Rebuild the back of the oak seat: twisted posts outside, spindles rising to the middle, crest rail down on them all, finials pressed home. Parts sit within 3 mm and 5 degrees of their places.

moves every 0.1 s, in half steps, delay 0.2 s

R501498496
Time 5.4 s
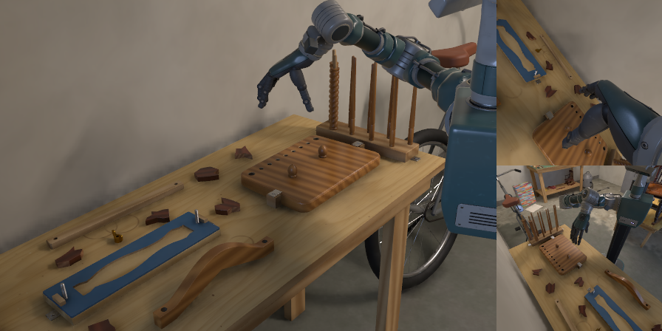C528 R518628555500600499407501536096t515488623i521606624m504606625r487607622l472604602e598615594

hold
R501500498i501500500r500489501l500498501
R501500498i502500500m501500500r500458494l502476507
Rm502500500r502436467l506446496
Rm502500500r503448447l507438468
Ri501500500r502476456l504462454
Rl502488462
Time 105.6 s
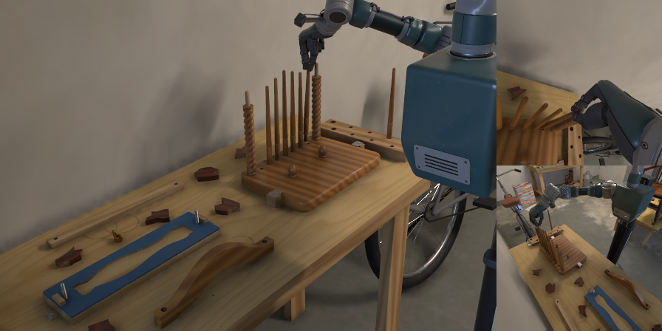C528 R539628630496599509457490590000t515538624i524550626m507555626r491540558l480539554e630610600

R506502499
R507502501
R507502501
R506502499
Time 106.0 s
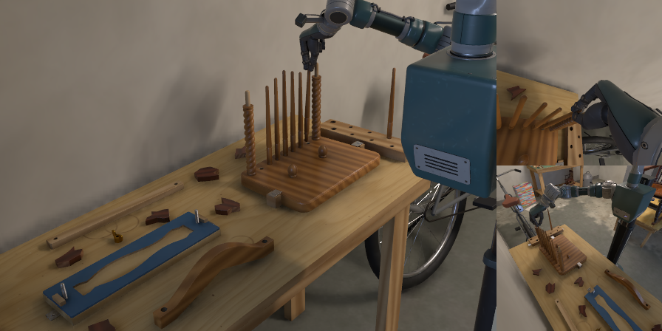C528 R540628630496599509457490590000t515538624i524550626m507555626r491540558l480539554e631610600

R504504498
R501506498
R500508497
R500510497
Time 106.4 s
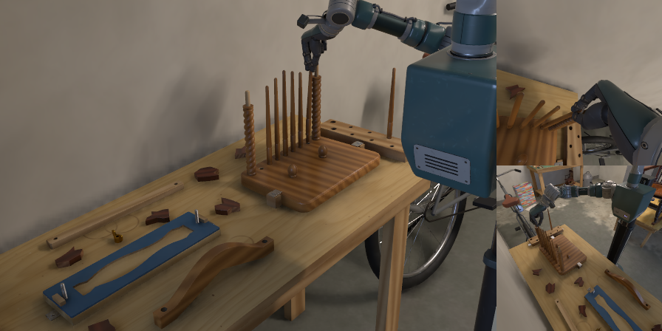C528 R541629631496599509457490590000t515538624i524550626m507555626r491540558l480539554e632610600

R499510494
R498510496501500498500
R497508495
R494508495501500498500
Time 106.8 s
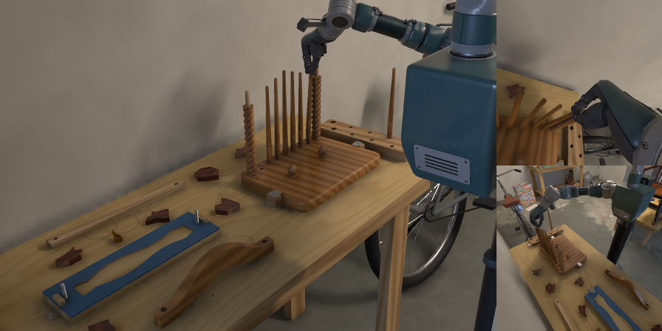C528 R541632631496599509457490590000t515538624i524550626m507555626r491540558l480539554e633611599

R495508493501500498500
R497510495501500498500
R497510495501500498500e497498500
R495510496501500498500
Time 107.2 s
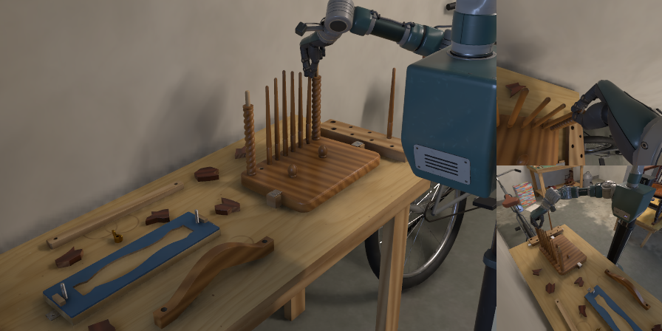C528 R540634631497599510457490590000t515538624i524550626m507555626r491540558l480539554e632612599

R495508496501500498500
R497504495501500498500
hold
hold
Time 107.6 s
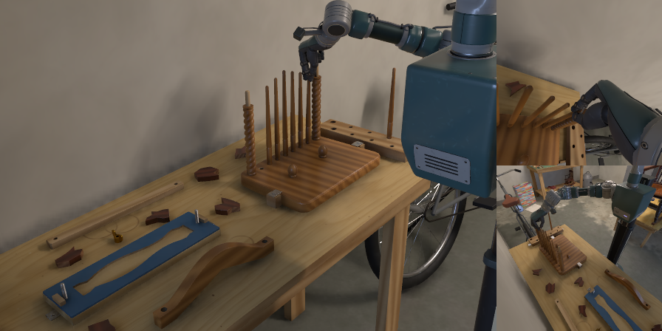C528 R539636630498599511457490590000t515538624i524550625m507555626r491540558l480539554e631612599

hold
Rt501505498i499498499m500498499l500499500
Rt500501500i500499500m500499500l500500501
Rt500499500i500501500m500501500l500501500
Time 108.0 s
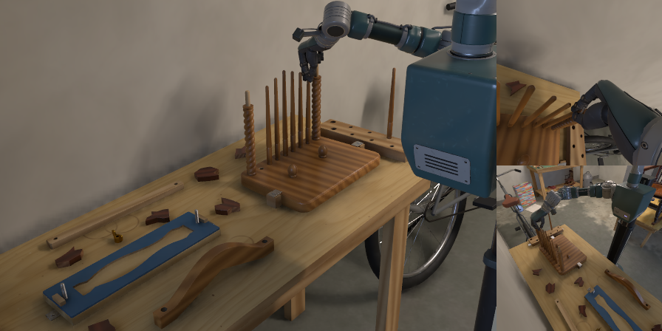C528 R539636630499599511457490590000t515538624i524550625m507555626r491540558l480539554e631612599

Rt500499500i500503501m500502500l500501500
Rt500499500i500504501m500503500
Rt501498500i501506502m500503500
Rt501494500i500512501m500506500r500500502l501500501
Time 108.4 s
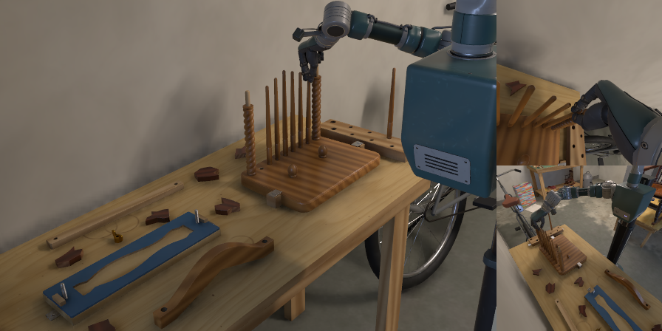C528 R539636630499599511457490590002t514536624i523550626m507557626r490540558l479539554e631612599

Rt501491500i500515501m500508500r500499503l500500503
Rt500494500i500514500m500505499r500500505l500500503
Rt500498500i500506499l500500503
Rr500501503l500500503
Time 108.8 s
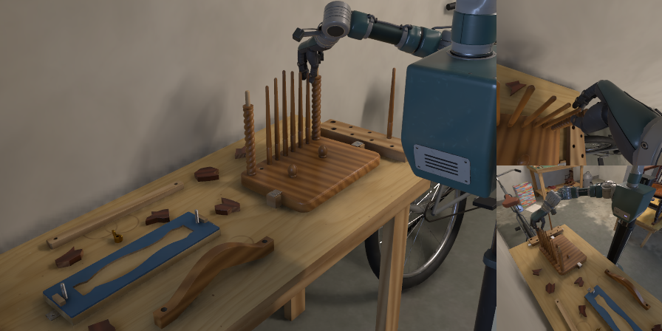C528 R539636630499599511457490590018t515530624i523562627m507564626r491540561l479539556e631612599

Rr500500502l500500502
R500492497i500499499r500500502
R501474496l500500501
R501452496
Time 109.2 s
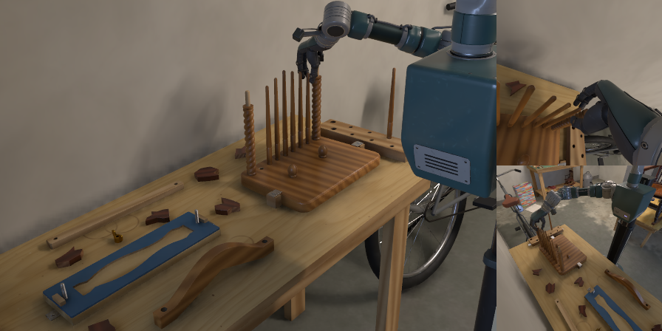C528 R539636630499599511457490590021t515529624i523565626m507565625r491540564l479539559e631612599

R501436496
R508436496
R534448499500496500500
R563464501499490502500
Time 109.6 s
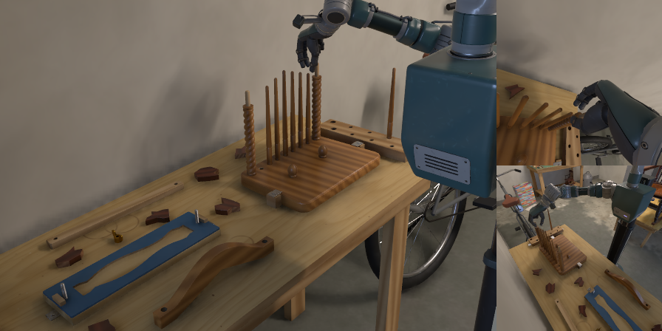C528 R539626630498599511457489590020t515529624i523564625m507565625r491540565l478539560e629609600

R592480504499484502500
R608490502499480502500
R614496501499476502500
R611498501499474502500
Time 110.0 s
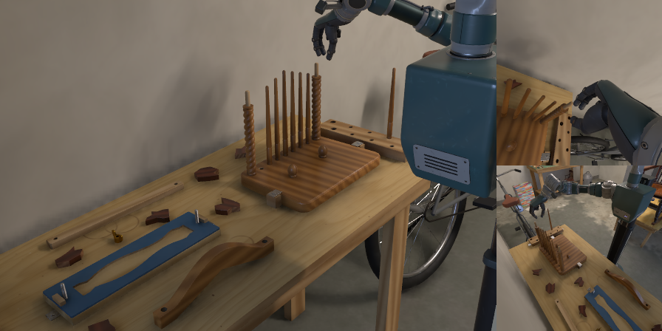C528 R554620631497599510450489586020t515529624i523564625m507565625r491540565l479539560e641606599

R612498504499474502500
R613500502498476503500
R614504504498480503500
R607514503499484502500e590450415
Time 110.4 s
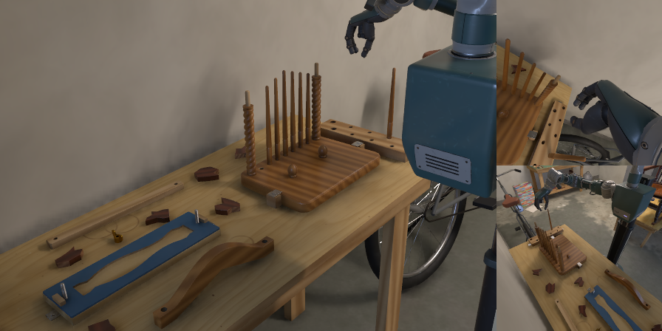C528 R577620632494599509435489575020t515529624i523564625m507565625r491540565l479539560e668600588

R590536502500490500500e567462425
R564556502500494500500e543474445
R536566500e523480467
R511562499
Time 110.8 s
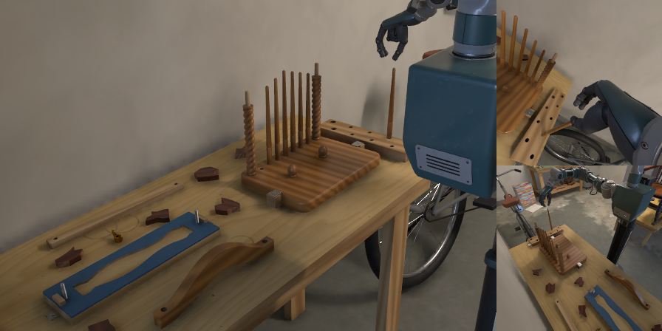C528 R598625633492599508428489568020t515529624i523564625m507565625r491540565l479539560e688590571

R501548496
R498530496
R500514497
hold
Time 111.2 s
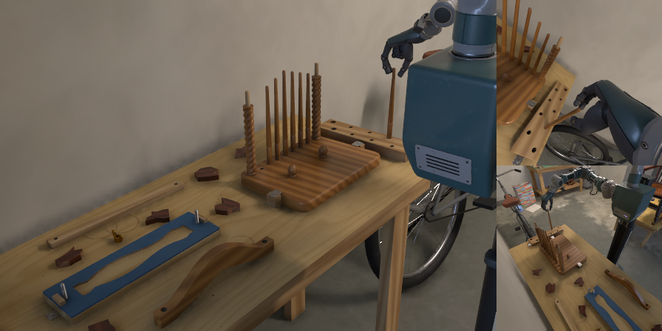C528 R601636633492599507427489568020t515529624i523564625m507565625r491540565l479539560e691587566

R500498497
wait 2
Rt500501500
Rt500505500i500497500m500496500
Rt500505500
Rt500505500i500496500m500496500
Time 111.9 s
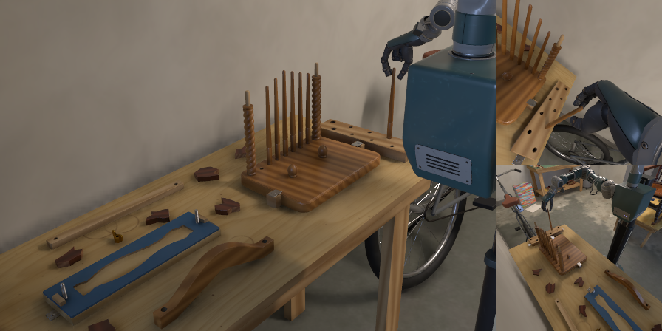C528 R601637633492599507427489568020t515530624i523564625m507565625r491540565l479539560e690587566

Rt500505500i500496500m500496500
Rt500505500i500496500m500496500
Rt500505500i500496500m500496500
Rt500505500i500496500m500495500
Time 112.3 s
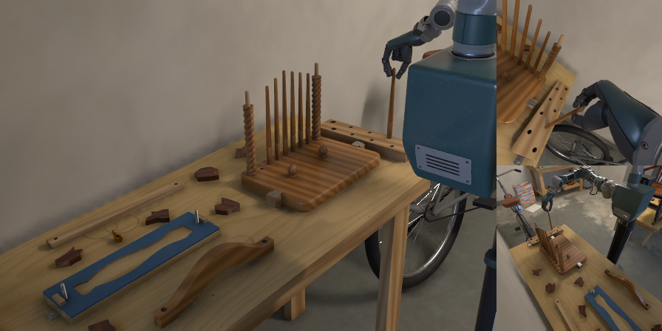C528 R601637633492599507427489568008t515536625i523560625m507559625r491540565l479539560e690587566

Rt500502500i500499500m500495500
Rm499500500
Rt500507498i500498499m500499499l500500499
Rt501511496i499496498m500498498r499500497l501500498
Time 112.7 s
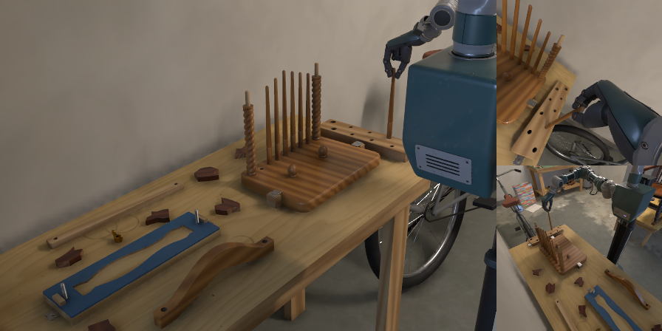C528 R601637633492599507427489568003t515538625i524558625m506555626r491540565l479539560e690587566

Rl501500497
Ri499495498m500496498r500500497
Ri499494498r500500497l501501497
hold
Rr500500497l501501498
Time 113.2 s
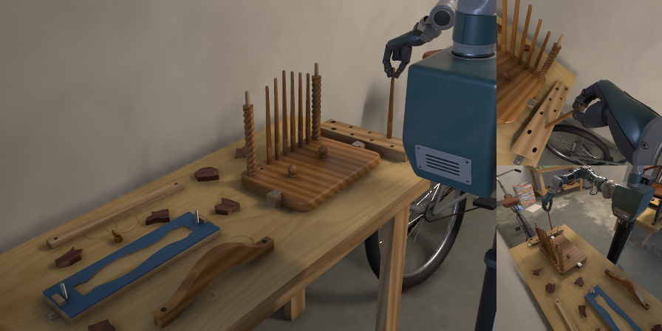C528 R601637633492599507427489568001t515541624i524558625m507555625r490540563l479539557e690587566

Rl501499499
hold
hold
Rr500501499l501499500
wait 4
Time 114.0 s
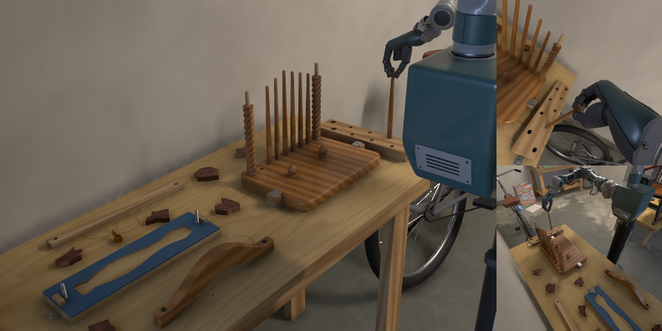C528 R601637633492599507427489568000t515541624i524558625m507554624r491541559l480538554e690587566

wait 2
R500478497
R498454496
R491432493
R477422487
R451432474
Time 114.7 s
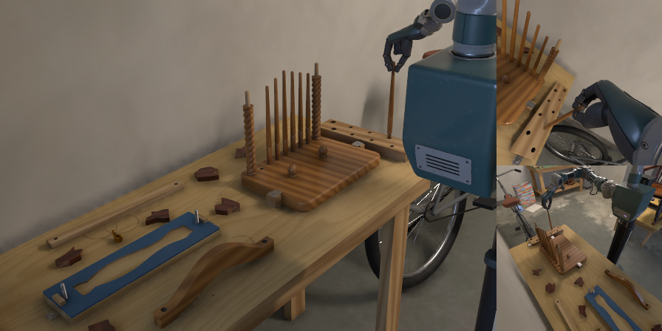C528 R601631633492599507427489568000t515541624i524558625m507554624r491541559l480538554e691587566

R427450463
R408474452
R398490448
R395498445
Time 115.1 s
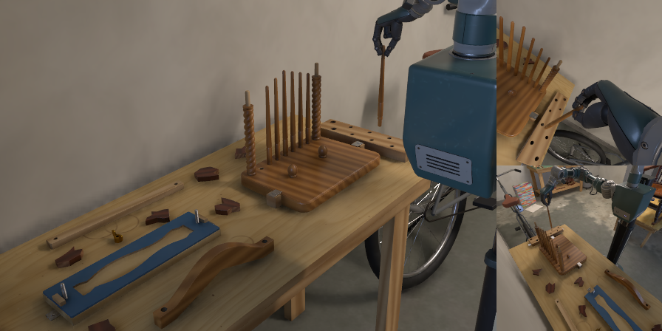C528 R590619628492599508427489568000t515541624i524558625m507554624r491541559l480538554e686591573

R395500443500498500500
R396500441
R398498439e399530553
R399498441e397522546
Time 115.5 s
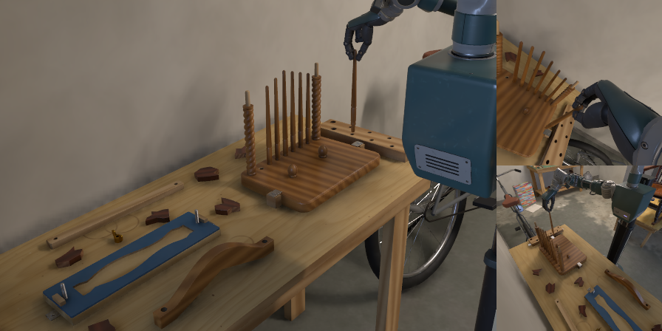C528 R568619616492599507427490567000t515541624i524558625m507554624r491541559l480538554e670600587

R401498442
R401500442
R399498443
R398498445
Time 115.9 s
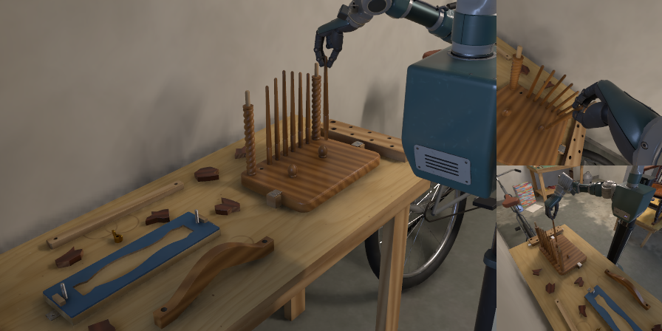C528 R547619605492599507427490567000t515541624i524558625m507554624r491541559l480538554e646606597

R398498448
R398498452499502502500
R397500459e392494488
R404508473e410496485
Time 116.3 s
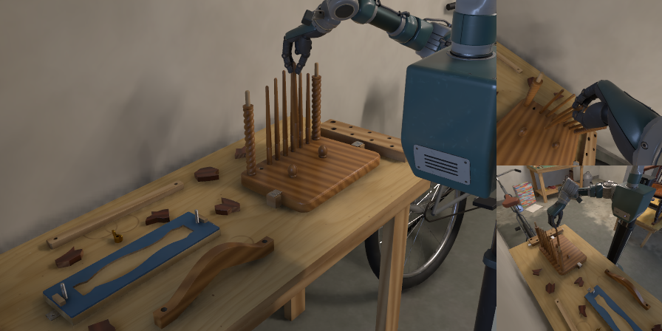C528 R525619594492599506427490567000t515541624i524558625m507554624r491541559l480538554e620608600

R417518488e433500485
R440530501e459512488
R464536507
R485534506
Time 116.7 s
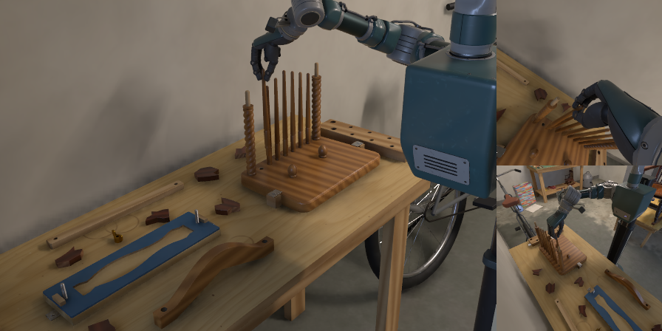C528 R506622590492600506427490568000t515541624i524558625m507554624r491541559l480538554e601607598

R494526501
R498514499
R500510497
R501506496
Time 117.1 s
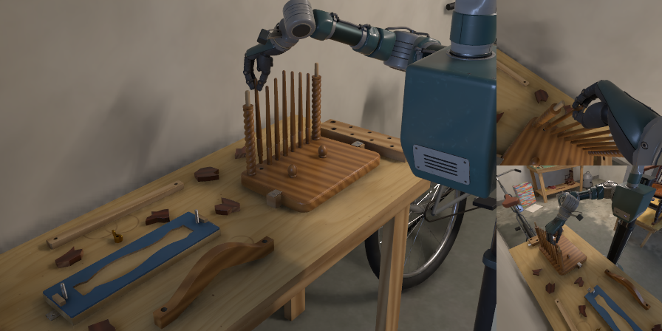C528 R503628592492599506427490568000t515541624i524558625m507554624r491541559l480538554e598611597

R501504496
hold
hold
hold
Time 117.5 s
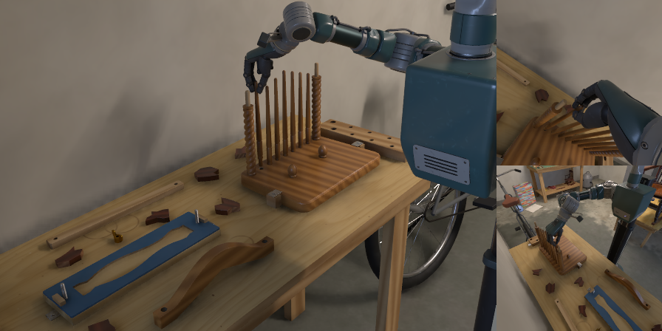C528 R503630591492599506427490568000t515541624i524558625m507554624r491541559l480538554e599612596

R501500498
R500502500
R502504501
R502504501
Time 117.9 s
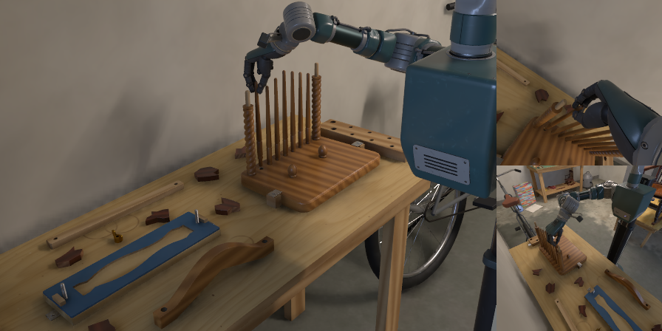C528 R503630592492599506427490568000t515541624i524558625m507554624r491541559l480538554e599612596

R501504498
R500508497
R500510497
R501510498
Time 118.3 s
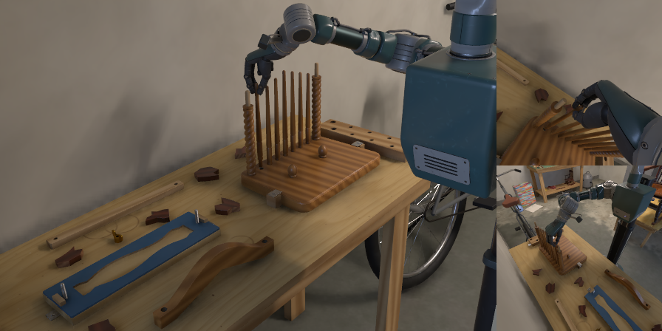C528 R503631592491599506427490568000t515541624i524558625m507554624r491541559l480538554e599612597

R502510497
R502512497
R501512496
R501510496
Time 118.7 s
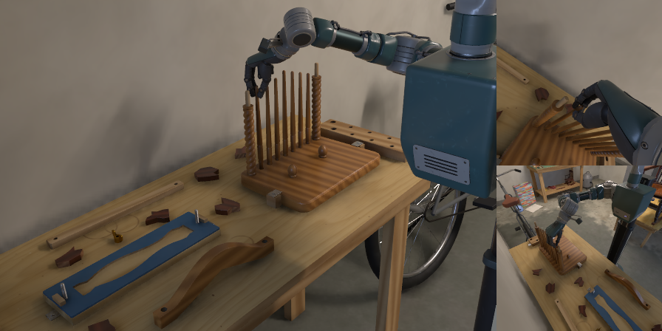C528 R503633592492599506427490568000t515541624i524558625m507554624r491541559l480538554e600614596

R502508497500500503500
R502510497
R502510497
R501510496
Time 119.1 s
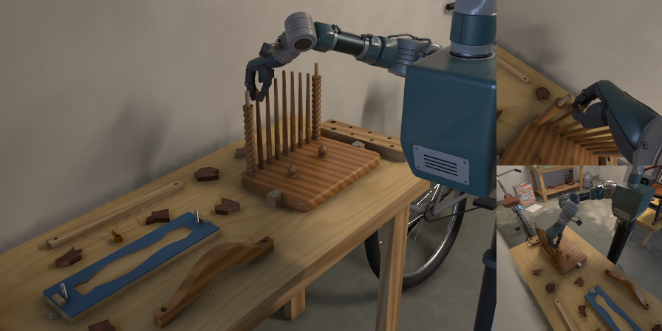C528 R503636592490599506428489568000t515541624i524558625m507554624r491541559l480538554e601615596

R501508496
hold
hold
hold
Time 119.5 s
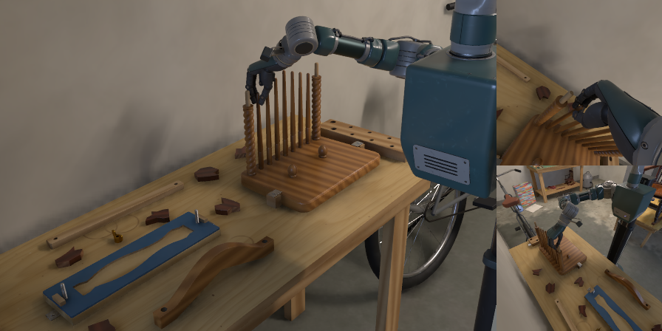C528 R504638592490599506428489568000t515541624i524558625m507554624r491541559l480538554e602616596

Rt500504498i499497499m500499499l499500500
Rt500501500i500499500m500499500l500500501
Rt500499500i500501500m500501500l501500500
Rt500499500i500502500m500502500l501500500
Rt500498500i500503500m500503500
Rt500497500i500503500m500504500
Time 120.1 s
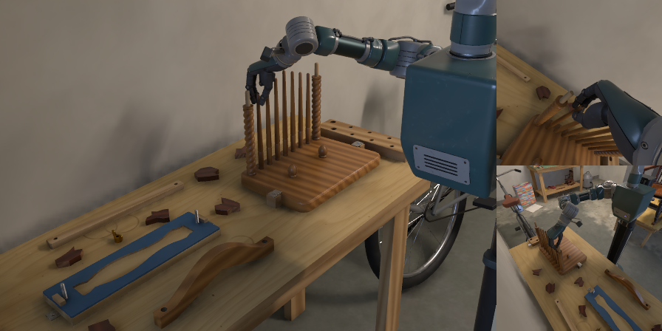C528 R504638592490599506428489568002t515540624i524559625m507555624r491541559l480538554e602616596

Rt500490500i500509500m500510501r500500502l500500501
Rt500485500i500513500m500514501r500499504l500500503
Rt500481500i500517500m500517501
Ri500511500m500512500r499500504
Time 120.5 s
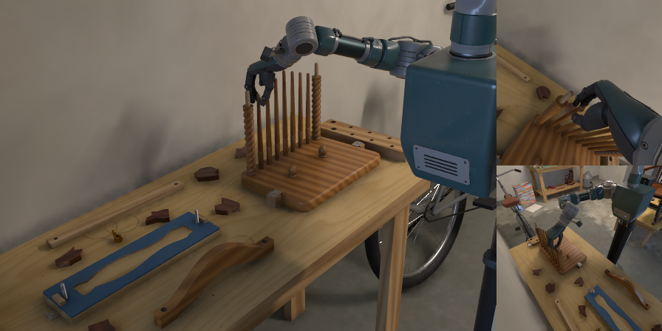C528 R504638592490599506428489568015t515534624i524566625m507562625r491541560l479538555e602616596

Ri500504500m500507500r499501503l500500501
Rt500496500r500500502l500500501
Rr500500502
Rt500499500l500501501
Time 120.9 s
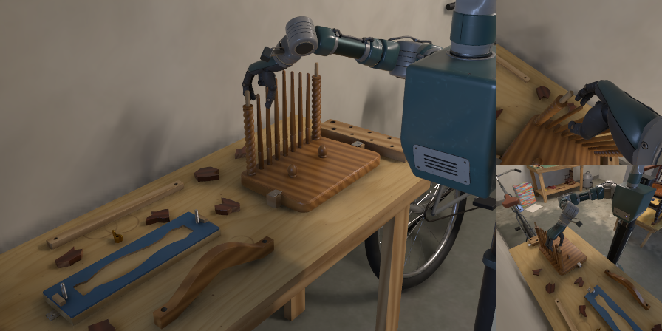C528 R504638592490599506428489568045t515518624i524578625m507577625r490541564l479538557e602616596

R500488497
R500470497l500501501
R500446497
R500426497e486458504
R500424497
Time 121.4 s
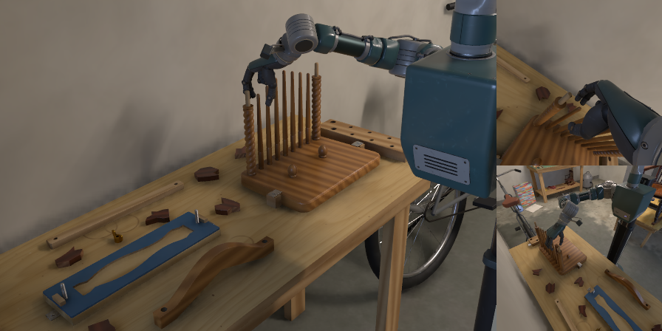C528 R503635592490599506428489568046t515517624i524578625m507577625r490540566l479539559e601615596

R502442497
R502466497
hold
hold
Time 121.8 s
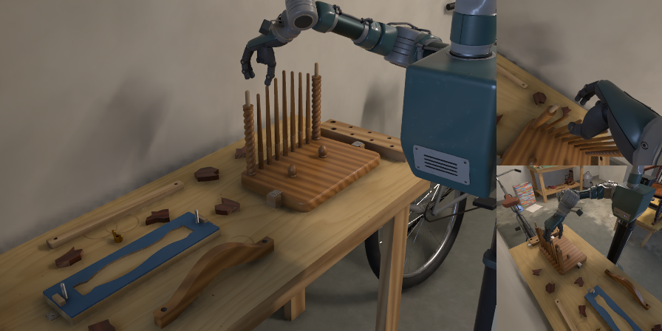C528 R503622592490599506428489568046t515517624i524578625m507577625r490540566l479539559e599608597

hold
hold
B500501500
B500510500
B500525500
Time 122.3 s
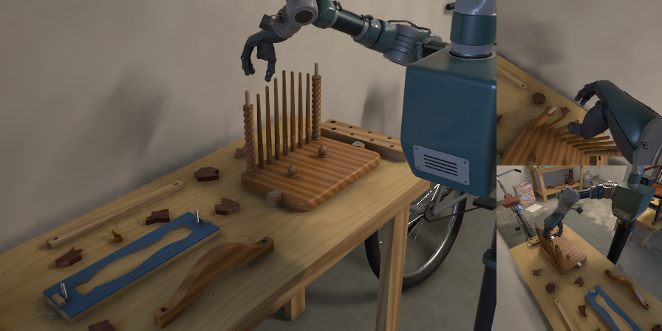C528 R504620592490599506428489568046t515517624i524578625m507577625r490540566l479539559e598607597

B500540501
B500545501
B500540501
B500525500
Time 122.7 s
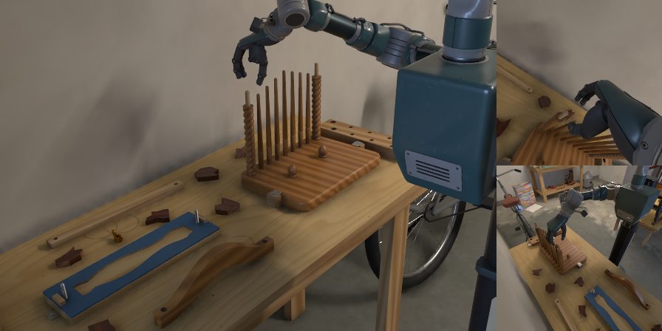C528 R496620584490599506427489568046t515517624i524578625m507577625r490540566l479539559e592607591

hold
hold
hold
hold
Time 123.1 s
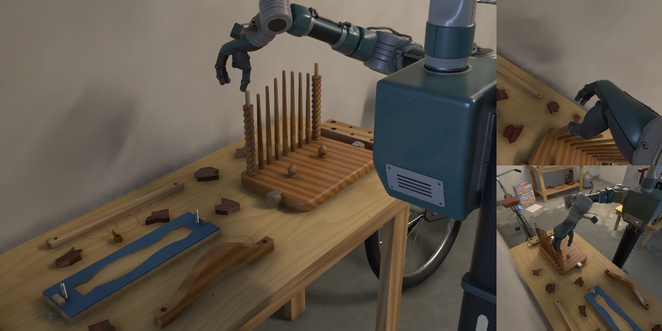C528 R489620576491599506427489568046t515517624i524578625m507577625r490540566l479539559e584607582

hold
hold
R498498496
hold
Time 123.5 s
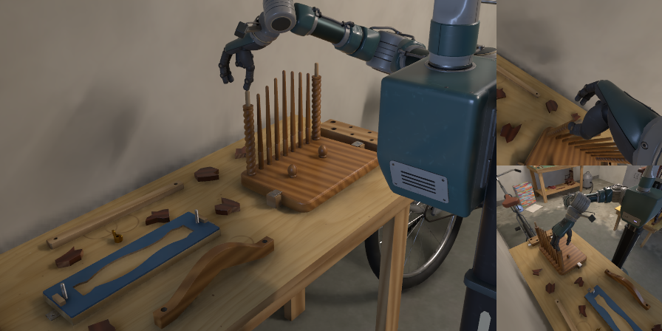C528 R490620578490599506427489568046t515517624i524578625m507577625r490540566l479539559e585607583

hold
hold
R498502480
R494508459
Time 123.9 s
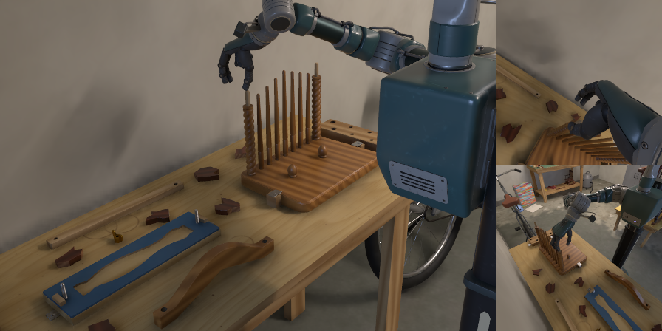C528 R490620578490599506427489568046t515517624i524578625m507577625r490540566l479539559e584607583

R490520436
R488532419
R485542406500500497500
R485544399
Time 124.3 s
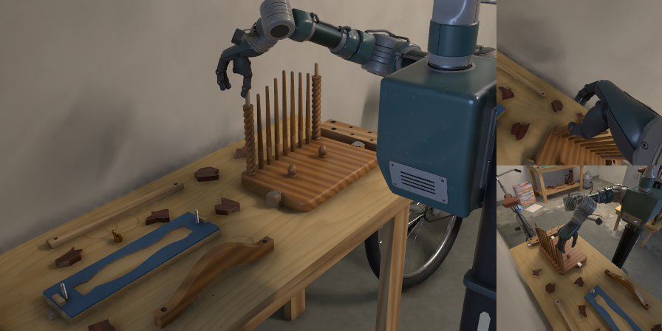C528 R488623569490599506428489568046t515517624i524578625m507577625r490540566l479539559e581608581

R487544398497500498500e450520473
R488544399497500498500e450520470
R490546400497500495500e446522465
R490546397497500495500e442526457
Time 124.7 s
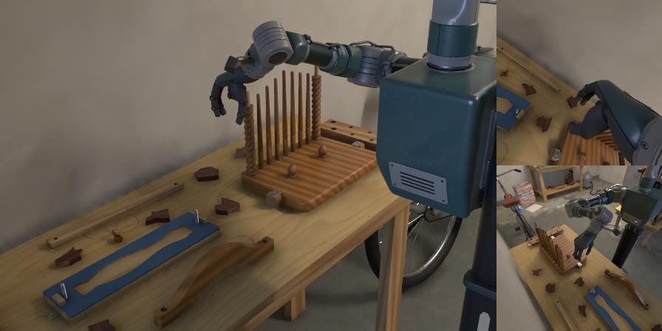C528 R485632548492600504428491568046t515517624i524578625m507577625r490540566l479539559e571613576

R490544397497500495500e446506462
R492542397e446480465
R494540398498500496500e446458468
R494540398497498495500e443452460
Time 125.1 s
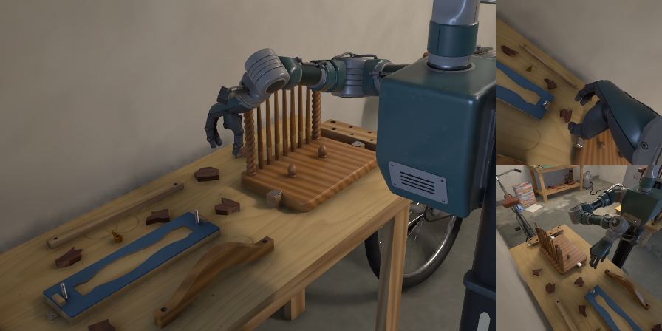C528 R483642527495600502427495568046t515517624i524578625m507577625r490540566l479539559e560616568

R494542398e443478450
R492542397497500498500e444510438
R488546399497500498500e448528431
R486546402497500498500e452530426
